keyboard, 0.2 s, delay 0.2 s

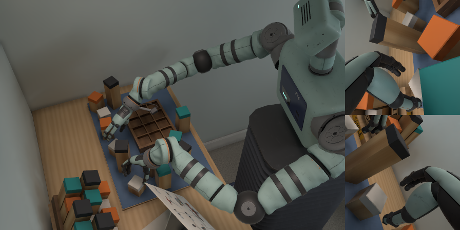R -207 1036 820, -37 92 -12, -55 -32 -78, 61, tips 13 3 105, 18 77 106, 3 77 105. L -119 1051 644, -18 94 -29, 85 0 -52, 57, tips 13 -5 104, 18 -75 105, 3 -75 105. Base. Camera 1144, 0 75 66, 100 -1 0

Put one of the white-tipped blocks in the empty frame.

R> d1 f20 s2 L> x1
